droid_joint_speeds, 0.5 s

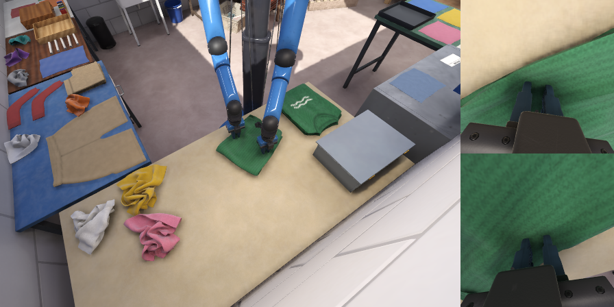R joints -33 24 46 0 -69 -5, 471 34 822, 0 0 -100, 61 -80 0, 20. L joints 1 19 52 1 -72 36, 527 219 822, 1 -1 -100, 60 -80 1, 20. Torso joints 844. Base. Camera 1145 269 1792, -48 -20 -85, -30 95 -6

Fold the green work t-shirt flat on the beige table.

[0.05, 0.17, -0.29, 0.00, 0.12, -0.49, 0.79, 0.03, -0.16, 0.24, -0.01, -0.08, 0.41, 0.79, 0.000, 0.000, 0.000, 0.000]
